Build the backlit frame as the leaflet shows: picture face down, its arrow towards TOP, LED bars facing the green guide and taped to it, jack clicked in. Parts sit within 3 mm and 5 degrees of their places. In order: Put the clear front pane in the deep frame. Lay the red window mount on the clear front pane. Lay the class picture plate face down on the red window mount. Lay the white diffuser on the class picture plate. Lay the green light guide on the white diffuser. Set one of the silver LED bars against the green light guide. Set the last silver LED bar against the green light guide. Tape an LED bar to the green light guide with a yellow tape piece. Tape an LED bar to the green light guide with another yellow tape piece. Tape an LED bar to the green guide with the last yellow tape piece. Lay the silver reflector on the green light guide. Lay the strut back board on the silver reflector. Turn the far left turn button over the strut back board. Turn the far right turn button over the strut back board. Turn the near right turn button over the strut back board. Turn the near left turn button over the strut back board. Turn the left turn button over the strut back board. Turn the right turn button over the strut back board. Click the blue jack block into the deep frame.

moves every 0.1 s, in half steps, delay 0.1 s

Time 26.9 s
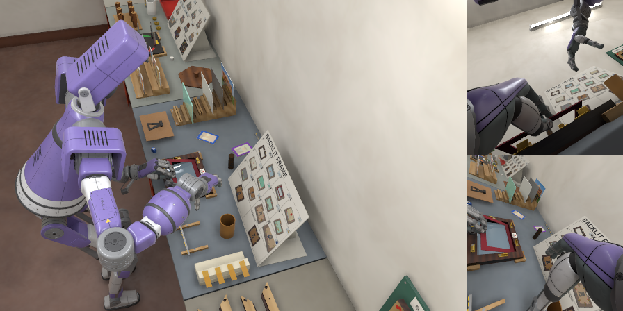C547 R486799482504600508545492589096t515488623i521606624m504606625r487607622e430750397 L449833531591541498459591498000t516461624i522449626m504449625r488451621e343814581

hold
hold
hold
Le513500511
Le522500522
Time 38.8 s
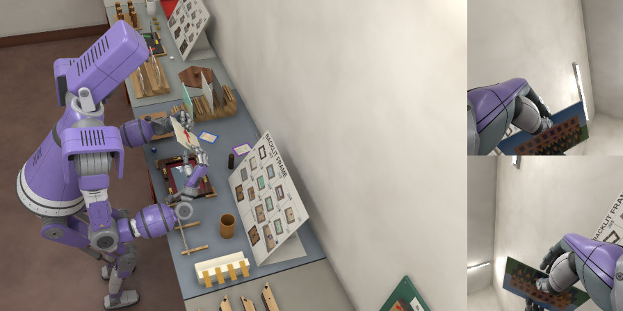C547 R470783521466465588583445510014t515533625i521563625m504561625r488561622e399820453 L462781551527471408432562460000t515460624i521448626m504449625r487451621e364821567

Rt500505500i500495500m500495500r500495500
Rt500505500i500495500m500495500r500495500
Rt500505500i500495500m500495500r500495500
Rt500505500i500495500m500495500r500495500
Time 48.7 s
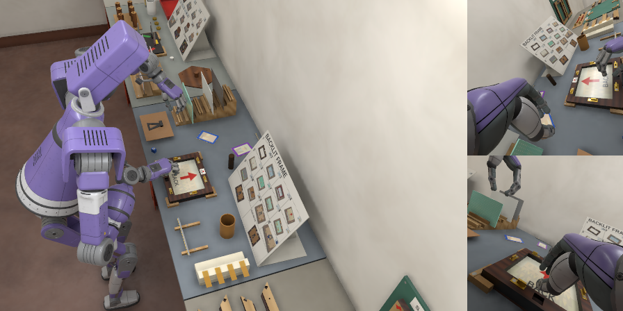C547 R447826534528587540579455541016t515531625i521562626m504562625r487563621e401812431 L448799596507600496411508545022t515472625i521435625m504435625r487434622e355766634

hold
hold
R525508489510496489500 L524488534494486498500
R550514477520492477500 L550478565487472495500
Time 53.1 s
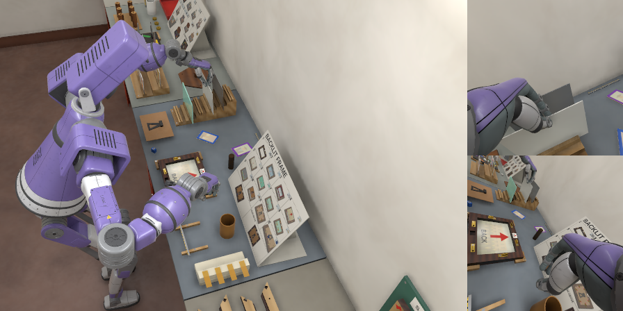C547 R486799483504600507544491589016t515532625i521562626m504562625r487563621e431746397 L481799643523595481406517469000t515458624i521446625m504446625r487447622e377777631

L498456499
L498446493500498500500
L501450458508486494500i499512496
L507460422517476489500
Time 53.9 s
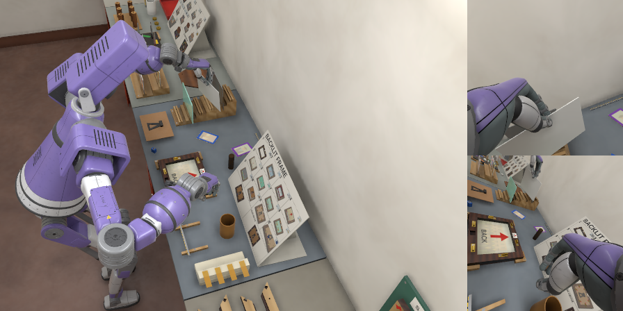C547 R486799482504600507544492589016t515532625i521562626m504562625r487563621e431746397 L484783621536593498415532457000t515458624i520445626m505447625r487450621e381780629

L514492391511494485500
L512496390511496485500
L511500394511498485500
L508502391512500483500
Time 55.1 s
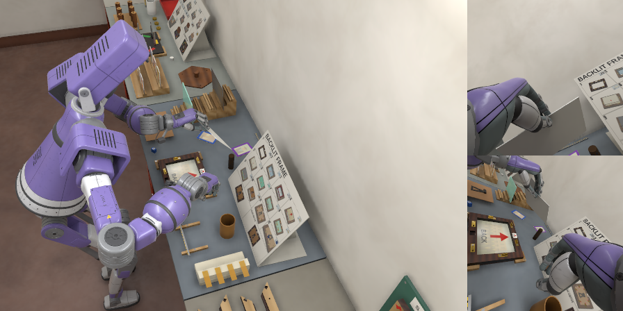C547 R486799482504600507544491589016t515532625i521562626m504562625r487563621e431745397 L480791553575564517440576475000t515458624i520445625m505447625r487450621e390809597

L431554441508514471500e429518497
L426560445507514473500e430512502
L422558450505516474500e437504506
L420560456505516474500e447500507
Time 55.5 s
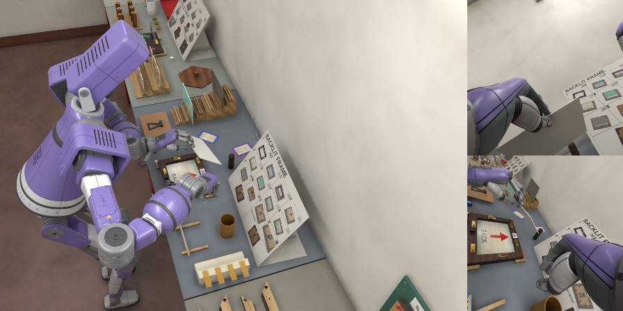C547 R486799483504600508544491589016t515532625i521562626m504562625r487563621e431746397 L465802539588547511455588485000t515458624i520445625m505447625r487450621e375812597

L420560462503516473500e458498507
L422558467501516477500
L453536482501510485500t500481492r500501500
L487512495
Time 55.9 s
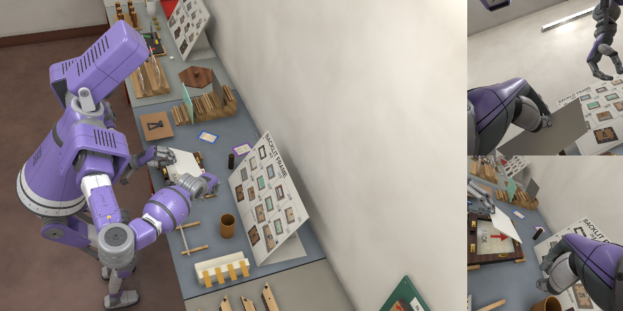C547 R486799482504600507544491589016t515532625i521562626m504562625r487563621e431745397 L448814530595531501469595491000t515458624i520445625m505447625r487450621e368812598

hold
L503498503
hold
hold
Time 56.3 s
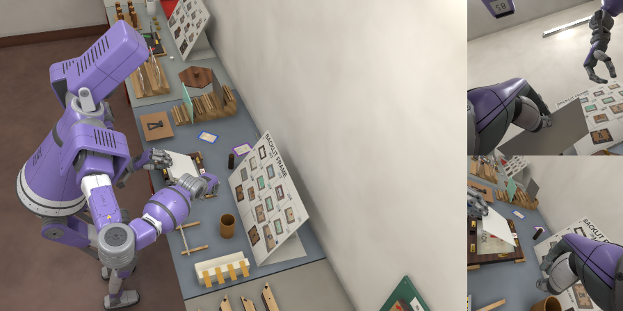C547 R486799482504600507544491589016t515532625i521562626m504562625r487563621e431745397 L447814530596530500471595491000t515458624i520445625m505447625r487449622e368812598

hold
L501498503
hold
hold
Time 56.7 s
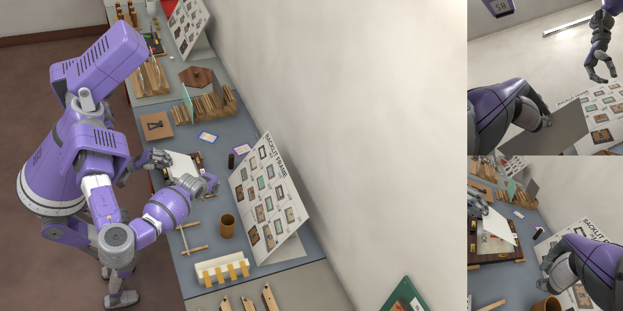C547 R486799482504600507544491589016t515532625i521562626m504562625r487563621e431745397 L448814531596530501471595491000t515458624i520445625m505447625r487449622e368811598

hold
L503520499505500497500
L506540500508500496500
L506540500508500496500
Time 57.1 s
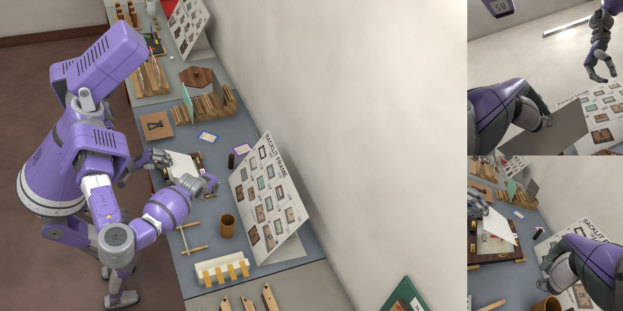C547 R486799482504600507544491589016t515532625i521562626m504562625r487563621e431745397 L448817531596528501472596493000t515458624i520445625m505447625r487449622e368812597

L502534501506500496500
L500530500
L500526500501500496500
L499520508501500496500t499482492i500514494m500505497r501503499
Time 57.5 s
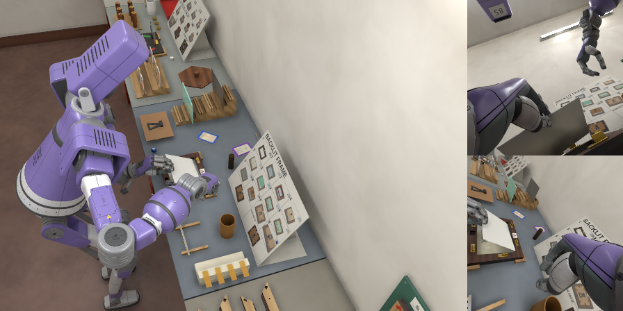C547 R486799482504600507544491589016t515532625i521562626m504562625r487563621e431745397 L449824531597526502474597496000t515458624i520445625m505447625r487449622e369813595

L499514515503500497500
L501512509509498499500
L503512499511498499500
L504512495512500502500
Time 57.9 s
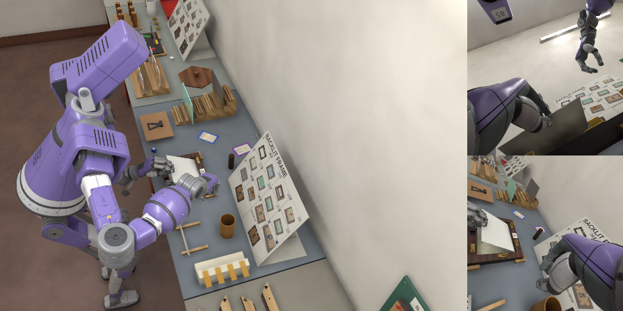C547 R486799483504600507544491589016t515532625i521562626m504562625r487563621e431745397 L449827533597523504477597500000t515458624i521445625m504447624r488450622e370813596

L504514495511500504500
L503514497506500508500
L503514497497500514500
L503512497494500517500
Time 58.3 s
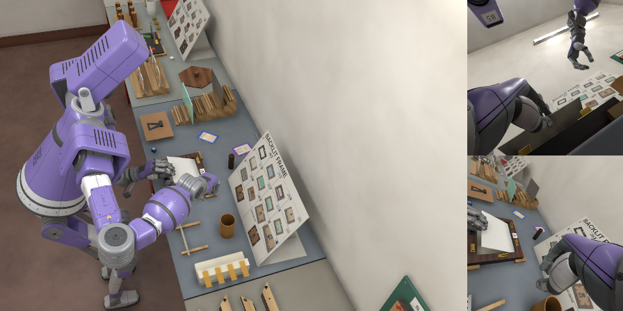C547 R486799482504600507544491589016t515532625i521562626m504562625r487563621e431745397 L450831532596528505472596505000t515458624i522446625m504447624r488450622e369813595

L501512498494500517500i499512495m500503498
L500508500496500511500
hold
hold
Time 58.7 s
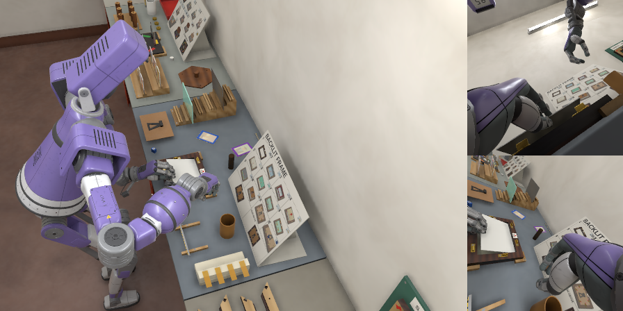C547 R486799482504600507544491589016t515532625i521562626m504562625r487563621e431745397 L449833531593537504463593502000t515459624i522446625m504447624r488450622e368813596

L504498501495500515500t500485494i498509496m500503499r500502499e501496509
L506494502490500530500t500495499i499503499m500501500r500501500
L508494503488500536500t500501500i500499500m500499500r500499500
L508496503488500536500i501498501m500498500r500498500
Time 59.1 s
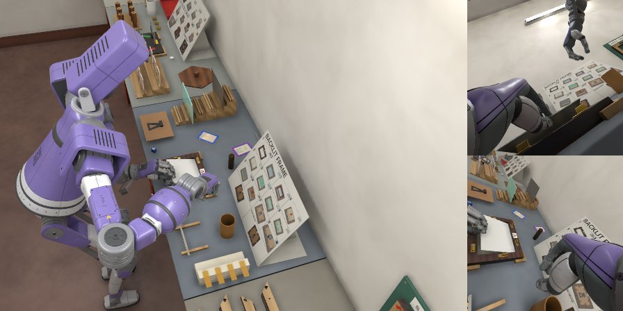C547 R486799482504600507544491589016t515532625i521562626m504562625r487563621e431746397 L450833531586550502450587498000t515461625i521447625m504447624r487450622e367812598

L510496501487500538500t500500499i501497500m500497500r500498500
L510496501487500538500t500500499i501497500m500497500r500497500
L508498501487500538500t500505499i500494500m500494500r500494500e514496509
L506500502488500536500t500507499i499494500m500493501r499486501
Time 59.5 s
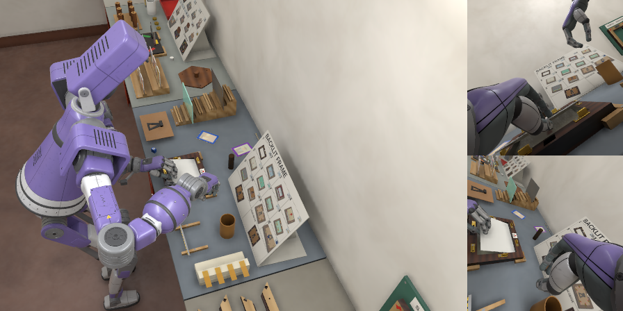C547 R486799482504600508544491589016t515532625i521562626m504562625r487563621e431746397 L451833531569572496428568490005t515464625i522443625m504444624r487446622e367811599

L502498501488500536500t500507499r500487500
L495496496488502534500t500503500i499498500m500498501r500495499
L487488494493502521500r501501499
L482476496497500509500t500498500
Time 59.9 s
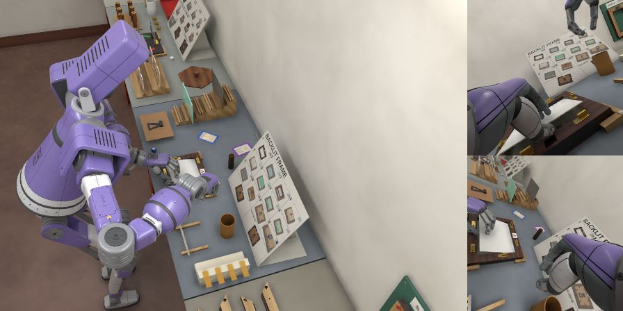C547 R486799482504600507544491589016t515532625i521562626m504562625r487563621e431746397 L450833531549587489413547486017t515470624i521438625m504438625r487435622e370811600

L485456506497498508500e509496505
L491444514496500511500t500499500r500501500e521494512
L496462511497500509500e516496510
L498488506
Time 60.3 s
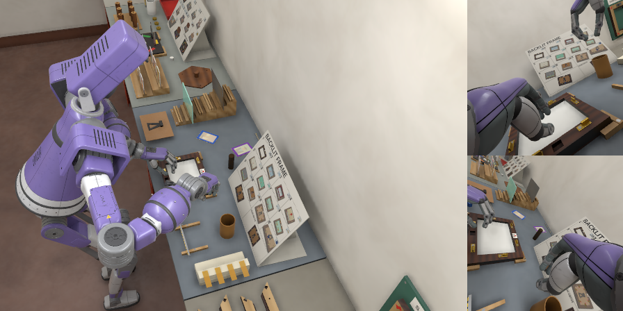C547 R486799482504600507544492589016t515532625i521562626m504562625r487563621e431746397 L447823532543590487410541485016t515469624i521438625m504438625r488437621e372810601

hold
R500500500
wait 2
L501502498
hold
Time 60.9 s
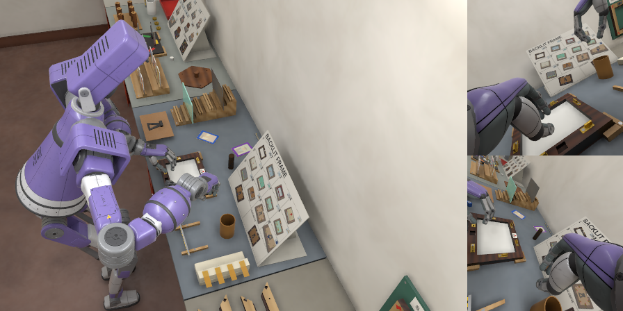C547 R486799483504600507544491589016t515532625i521562626m504562625r487563621e431745397 L447823532542590487410540484016t515469624i521438625m504438625r488437621e372810601

L499500497
hold
hold
hold
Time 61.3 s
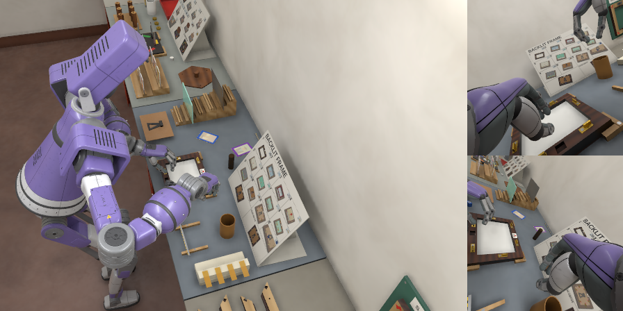C547 R486799483504600507544491589016t515532625i521562626m504562625r487563621e431745397 L446823532542590487410540484016t515469624i521438625m504438625r488437621e372810601

L540514520t500503500i500497500m500496500r500497500
L578526539502498501500
L590524552501496503500m500497500e542478527
L586516559499496502500e540472531
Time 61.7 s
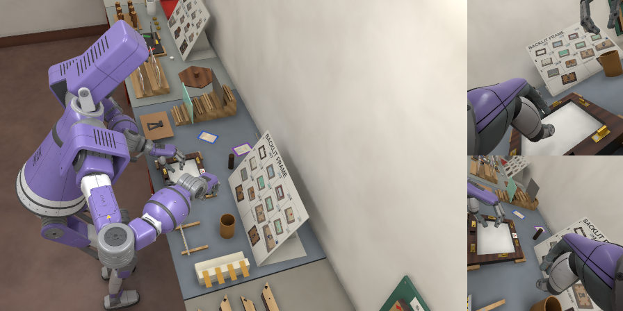C547 R486799483504600507544491589016t515532625i521562626m504562625r487563621e431745397 L460827539541590488410539483021t515471624i521435625m504435625r488434621e378807605

L572502569499496502500e529466539
L556484578499496504500e518460546
L534466587499496504500e504448556
L513454593498496506500e487438563
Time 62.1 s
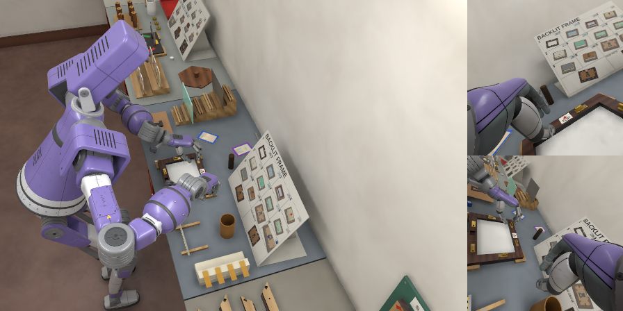C547 R486799482504600507544491589016t515532625i521562626m504562625r487563621e431746397 L472824556539591489409537480022t515472624i521435625m504435625r488434622e382798615

L493450590498496506500e472430564
L483448587498496506500e462424563
L479450588496496505500e455418559
L475452591496496505500e446410553
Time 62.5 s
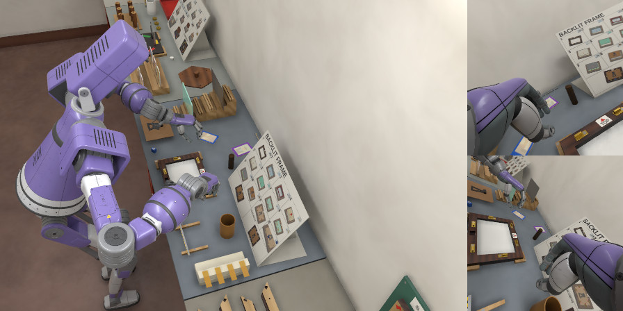C547 R486799482504600508544491589016t515532625i521562626m504562625r487563621e431745397 L469813575536593488408532477022t515472624i521435625m504435625r488434622e375781629

L474456595498498506500e440402545
L475460593497498508500e440400534
L476464595496498507500
L480468597496498507500
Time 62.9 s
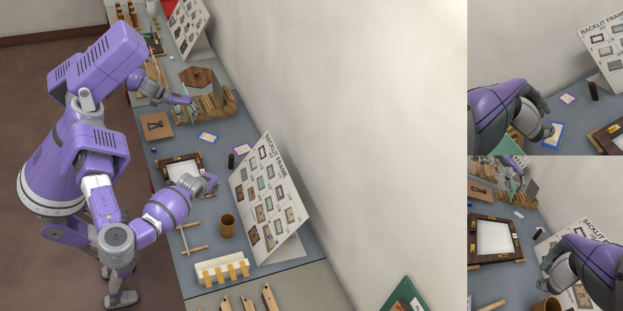C547 R486799483504600508544491589016t515532625i521562626m504562625r487563621e431745397 L463804596532594486407527475022t515472624i521435625m504435625r488434622e361760637

L481476599497498508500
L484480602497496508500
L488486604495496509500
L492492605492496510500
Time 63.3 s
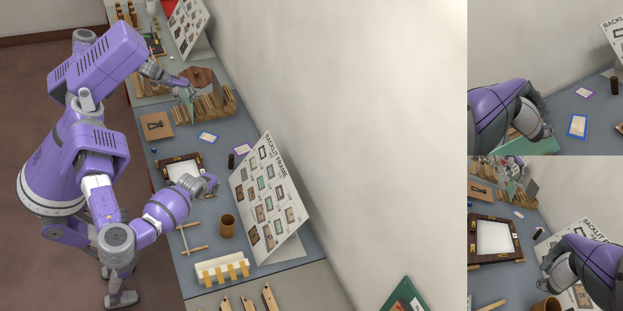C547 R486799482504600508544491589016t515532625i521562626m504562625r487563621e431745397 L460800618526595484406521472022t515472624i521435625m504435625r488434622e352745637

L499506601491496514500
L504516588490496516500
L504514550494498511500
L501504515
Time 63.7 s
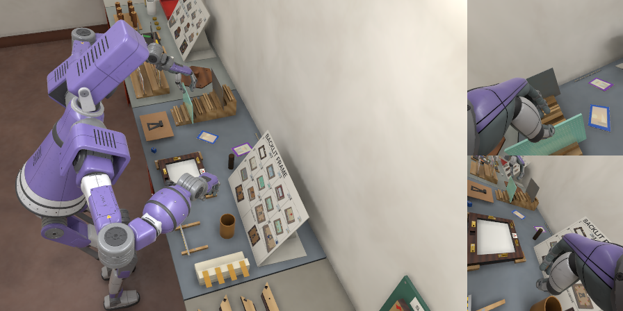C547 R486799483504600507544491589016t515532625i521562626m504562625r487563621e431745397 L460802636518596478406510468022t515472624i521435625m504435625r488434622e354747637

hold
hold
L498524499t500497500i500502500m500503500r500503500
L496546499t500495500i500504500m500505500r500505500
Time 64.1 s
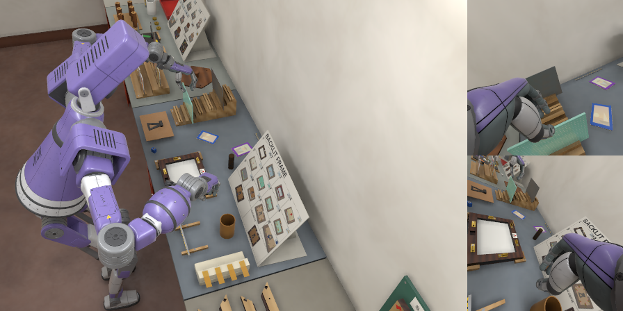C547 R486799482504600508544491589016t515532625i521562626m504562625r487563621e431745397 L459803636518596479406510469021t515471624i521435625m504435625r488435622e354748637

L497546497501500498500m500505500
L498530499t500496500i500504500m500505500r500505500
L500514500t500497500i500504500m500505500r500505500
L500504500t500497500i500504500m500505500r500505500
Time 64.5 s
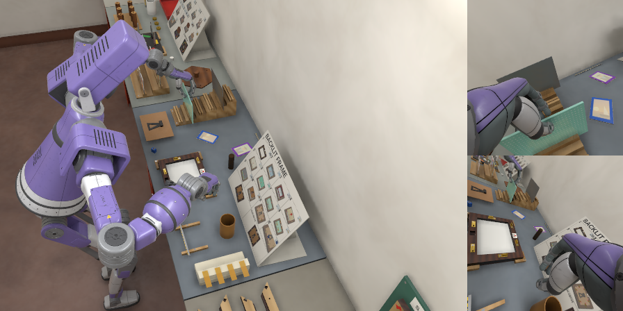C547 R486799483504600507544491589016t515532625i521562626m504562625r487563621e431745397 L459810636518596479406511469010t515466624i521440625m504442625r488441622e355749637

Lt500496500i500504500m500505500r500505500
L500500500i500504500m500505500r500505500
Lt500496500i500504500m500505500r500505500
Lt500501500i500505500m500500499
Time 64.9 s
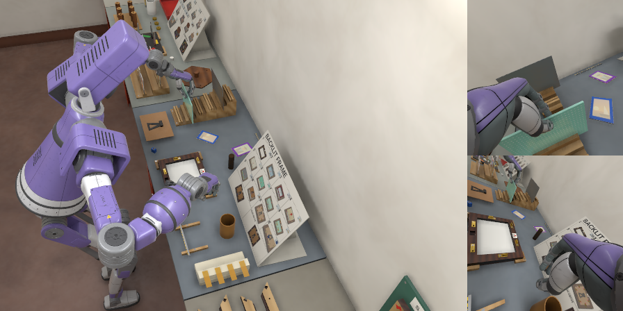C547 R486799483504600507544491589016t515532625i521562626m504562625r487563621e431745397 L459810636518596479406511469002t515463625i521445625m504447626r488447622e355749637

Lt500499500m500501499r500501500
Lt501488496i500504498m500504498r500502499
L500498500t502477491i499509495m500507497r500503499
L500490500t503470486i499513493m501509496r501504498
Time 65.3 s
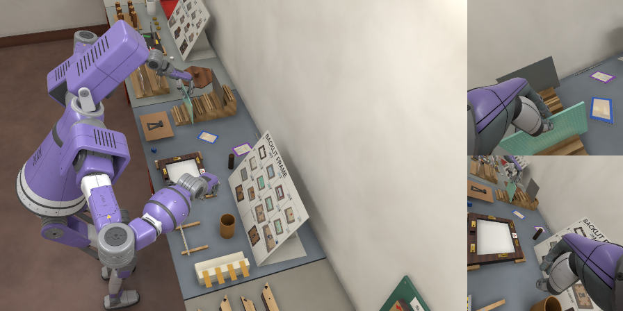C547 R486799483504600507544491589016t515532625i521562626m504562625r487563621e431745397 L459810636518596479406511469000t515462624i521447625m504448625r487448622e355749637

L500474500r501505498
L500456500t503473488
L502444494503500499500m500509495
L508444465510502489500
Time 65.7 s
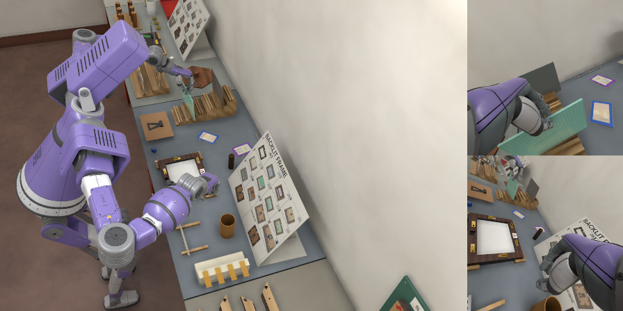C547 R486799483504600507544491589016t515532625i521562626m504562625r487563621e431745397 L459802635519596480406512469000t516461624i522447625m505448625r488450621e353746637

L514454433518504479500
L516478415518504472500
L517494406515504469500
L516502408513504468500
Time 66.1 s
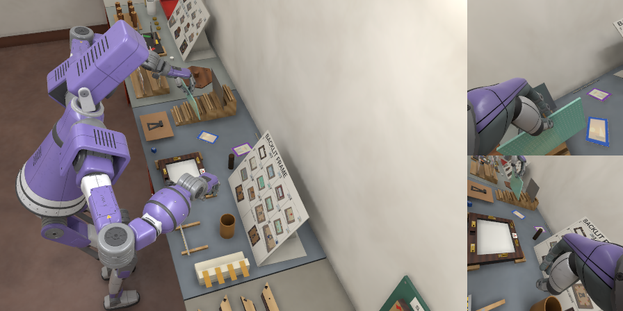C547 R486799482504600507544491589016t515532625i521562626m504562625r487563621e431745397 L463796619536593491409533474000t517461624i522446625m504449625r488450621e352745637

L515504412514506465500
L512508415513506462500
L509512412512506458500
L504514408514506454500t501474488i498515493
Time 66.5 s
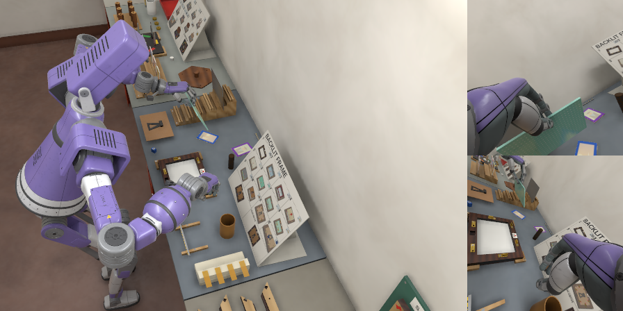C547 R486799483504600507544491589016t515532625i521562626m504562625r487563621e431745397 L467798600560580498421559482000t517461624i522446625m504449625r488450621e356758636

L495516403515506450500
L487520401513506449500
L480524402511506455500e495614441
L475528405509504461500e494598437
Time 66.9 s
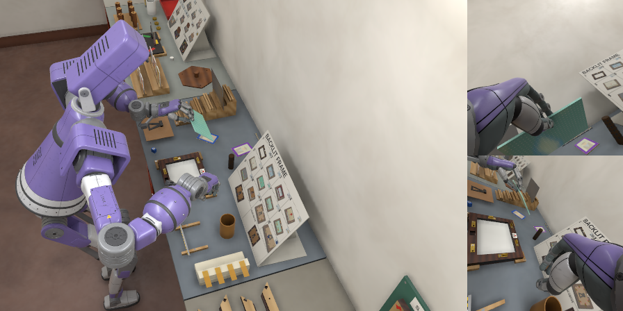C547 R486799483504600507544491589016t515532625i521562626m504562625r487563621e431746397 L465801578584554501446584491000t517461624i524447625m504449625r488450621e356783626

L473528404507504467500
L471528404505502474500
L469530405503502480500
L469530405499502483500
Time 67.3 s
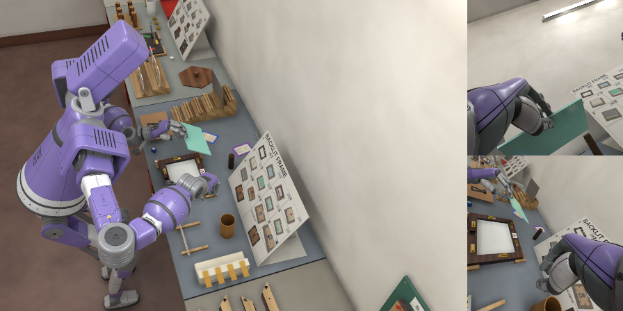C547 R486799483504600507544491589016t515532625i521562626m504562625r487563621e431745397 L459807558593536501464593495000t517461624i524447625m504449625r488450621e355801611

L471532406498500487500
L472532408498500493500
L473532406497500497500t500474488i496516493
L476526420497500497500
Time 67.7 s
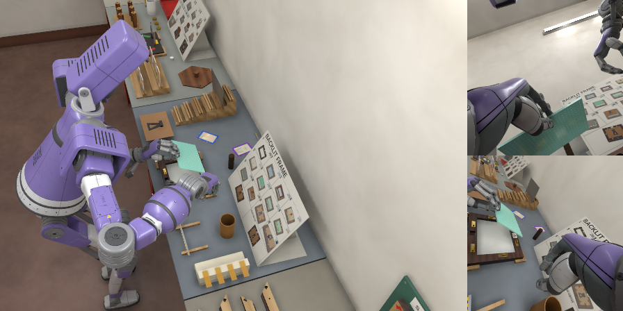C547 R486799483504600507544491589016t515532625i521562626m504562625r487563621e431745397 L452814537596530501471595492000t517461624i525447625m504449625r488450621e354812595

L486514453
hold
Lt498472487i492514492r501504498
L499500502
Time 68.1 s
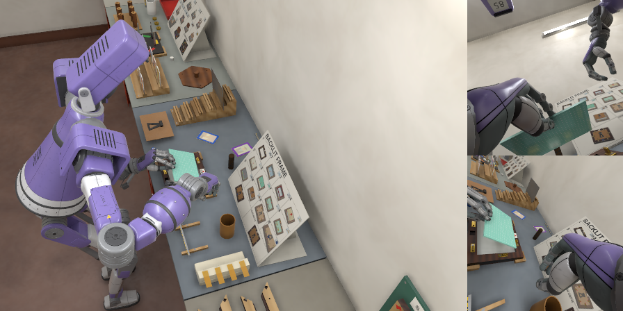C547 R486799483504600507544491589016t515532625i521562626m504562625r487563621e431745397 L451816531596529500472596492000t518463624i527449625m504449625r488449622e355814590

hold
hold
L503512503494494504500
L509528505486486510500
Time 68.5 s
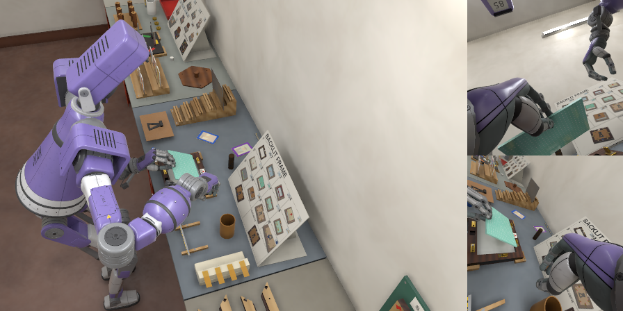C547 R486799483504600507544491589016t515532625i521562626m504562625r487563621e431745397 L451817531595530501470595490000t517462624i524447625m504449625r488450621e354814589

L509526505486488510500
L506510502494494504500
hold
hold
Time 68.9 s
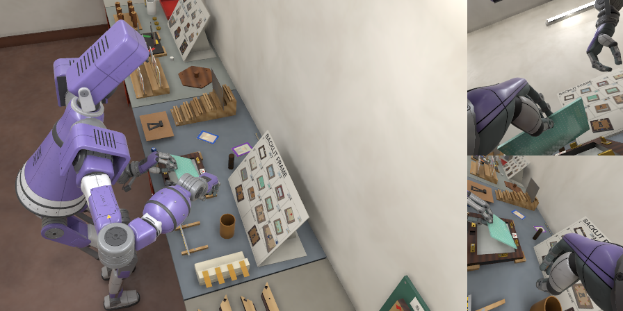C547 R486799483504600507544491589016t515532625i521562626m504562625r487563621e431745397 L452820532594534505467593482000t517461624i524447625m504449625r488450621e354815585

L497508501508504496500
L496518501515508492500
L496526499513506492500
L496530499506502494500
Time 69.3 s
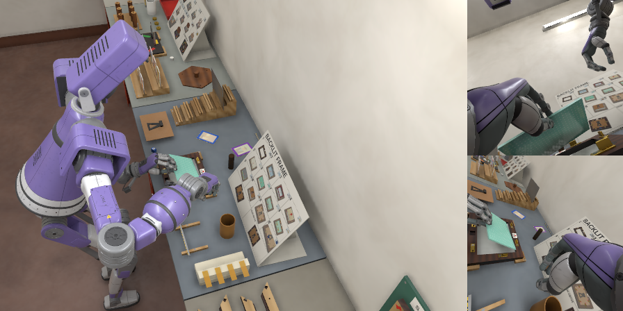C547 R486799483504600507544491589016t515532625i521562626m504562625r487563621e431745397 L452824532595530504470595490000t517461624i524447625m504449625r488450621e355815587

L494524506504500495500
L494514513505500497500
L498514506513500500500
L501518496518500504500
